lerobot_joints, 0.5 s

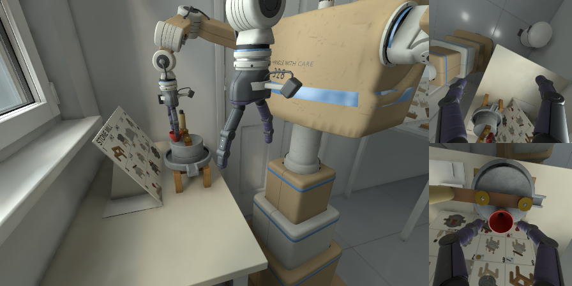R joints 112 22 -120 92 -69 20 73, 424 -228 216, -2 0 -100, 9 100 0, 62, tips 0 -40 146, 0 39 147. L joints 125 17 -112 106 -70 28 14, 369 161 296, 0 0 -100, 95 30 0, 126, tips 0 73 146, 0 -72 147. Torso joints 576. Base. Camera 574 448 469, -38 -83 -42, -90 43 -3
{"right_j1.pos": 112.1, "right_j2.pos": 22.5, "right_j3.pos": -119.6, "right_j4.pos": 91.8, "right_j5.pos": -68.9, "right_j6.pos": 20.1, "right_j7.pos": 72.7, "right_grip.pos": 49, "right_thumb_x.pos": 0.0, "right_thumb_y.pos": -39.9, "right_thumb_z.pos": 146.5, "right_index_x.pos": 0.0, "right_index_y.pos": 39.0, "right_index_z.pos": 146.8, "left_j1.pos": 124.5, "left_j2.pos": 17.5, "left_j3.pos": -112.0, "left_j4.pos": 105.7, "left_j5.pos": -70.5, "left_j6.pos": 28.1, "left_j7.pos": 14.3, "left_grip.pos": 100, "left_thumb_x.pos": 0.0, "left_thumb_y.pos": 73.1, "left_thumb_z.pos": 146.2, "left_index_x.pos": 0.0, "left_index_y.pos": -72.3, "left_index_z.pos": 146.8, "t1.pos": 575.9, "forward.pos": 0.0, "left.pos": 0.0, "turn_left.pos": 0.0}

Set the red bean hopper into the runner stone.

{"right_j1.pos": 122.1, "right_j2.pos": 21.3, "right_j3.pos": -121.1, "right_j4.pos": 91.5, "right_j5.pos": -71.4, "right_j6.pos": 29.7, "right_j7.pos": 71.7, "right_grip.pos": 50, "right_thumb_x.pos": 0.0, "right_thumb_y.pos": -40.1, "right_thumb_z.pos": 146.4, "right_index_x.pos": 0.0, "right_index_y.pos": 39.1, "right_index_z.pos": 146.7, "left_j1.pos": 124.6, "left_j2.pos": 17.5, "left_j3.pos": -112.0, "left_j4.pos": 105.7, "left_j5.pos": -70.5, "left_j6.pos": 28.2, "left_j7.pos": 14.3, "left_grip.pos": 100, "left_thumb_x.pos": 0.0, "left_thumb_y.pos": 73.7, "left_thumb_z.pos": 146.2, "left_index_x.pos": 0.0, "left_index_y.pos": -72.9, "left_index_z.pos": 146.9, "t1.pos": 575.5, "forward.pos": 0.0, "left.pos": 0.0, "turn_left.pos": 0.0}
